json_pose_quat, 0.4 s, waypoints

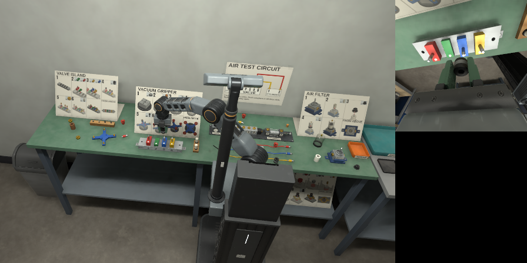R 322 505 148, 0 0 -100, 1 -100 0, 27. Base. Camera -927 255 1323, 73 3 -68, 9 -99 5
{"arm": {"position": [0.322, 0.505, 0.148], "rotation": [0.002, 1.000, 0.005, 0.001], "gripper": 0.027}, "base": [0.000, 0.000, 0.000]}

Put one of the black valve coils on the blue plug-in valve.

{"arm": {"position": [0.320, 0.499, 0.132], "rotation": [-0.001, 1.000, 0.001, -0.002], "gripper": 0.018}}
